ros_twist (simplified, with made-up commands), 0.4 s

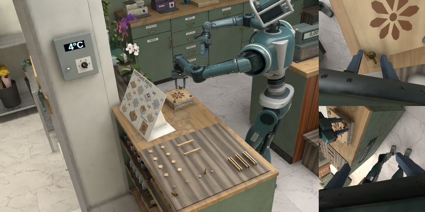R 526 -93 1069, -16 55 -82, 19 -80 -57, 110. L 569 174 932, 0 1 -100, 83 55 1, 43. Base. Camera -494 1814 2034, 51 -67 -54, -82 -56 -9

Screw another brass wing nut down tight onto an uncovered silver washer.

right_twist: {linear: {x: 0.000, y: 0.000, z: 0.000}, angular: {x: 0.00, y: 0.00, z: 0.00}}
right_gripper: {position: 0.110}
left_twist: {linear: {x: 0.001, y: 0.000, z: -0.001}, angular: {x: -0.01, y: 0.02, z: 0.11}}
left_gripper: {position: 0.003}
cmd_vel: {linear: {x: 0.000, y: 0.000}, angular: {z: 0.000}}
